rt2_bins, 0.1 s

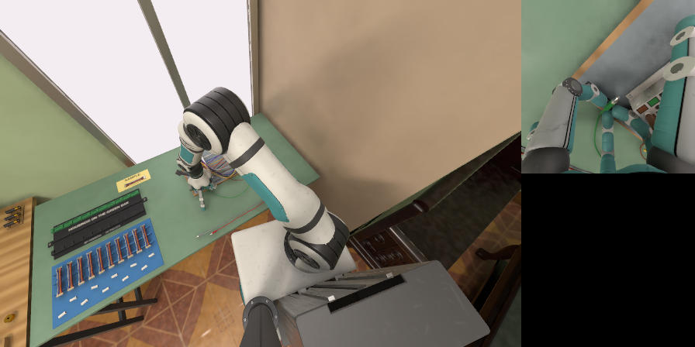R 493 311 11, 5 0 -100, 13 -99 1, 15, tips 0 -16 132, 113 -36 129, 7 13 132, -9 12 132, -112 -36 129. Base. Camera 6 168 832, 50 -16 -85, -29 -96 0

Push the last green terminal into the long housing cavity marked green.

0 128 128 128 128 128 128 237 128 130 128 128 128 128 127 126 128 130 126 128 128 128 128 128 128 128
